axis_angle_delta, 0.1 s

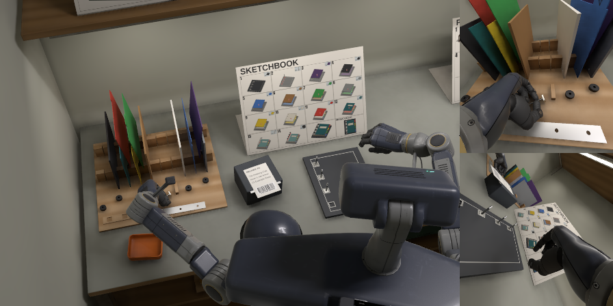R 668 9 97, 38 41 -83, 3 89 46, 9, tips 15 30 124, 15 64 126, 6 44 74, -10 40 66, -21 39 60. L 411 602 10, 34 -33 -88, -69 -72 0, 0, tips 18 -37 106, 19 -52 108, 7 -44 65, -10 -42 58, -22 -41 52. Base. Camera -486 124 1422, 61 18 -77, 23 -97 -4

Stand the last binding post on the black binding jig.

right position: 0.0 0.0 0.0; thumb: 0.0 0.0 0.0; index: 0.0 0.0 0.0; middle: 0.0 0.0 0.0; ring: 0.0 0.0 0.0; little: 0.0 0.0 0.0
left position: 0.0 0.0 0.3; rotation: 0.41 -0.64 0.65 0.1; thumb: 0.0 -0.2 0.0; index: 0.0 0.1 -0.1; middle: 0.0 0.0 0.1; ring: 0.0 0.1 0.1; little: 0.1 0.1 0.2
base: 0.0 0.0 0.0
